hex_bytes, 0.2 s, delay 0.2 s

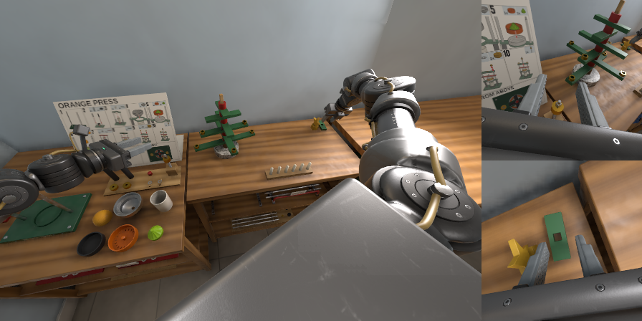R 483 534 747, 0 91 41, 100 0 1, 39. L -334 377 395, 49 31 81, 86 0 -52, 43. Camera 591, 0 76 65, 100 0 0

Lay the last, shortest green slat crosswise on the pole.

7F97D0855800800800A608008007FF8008008009C0
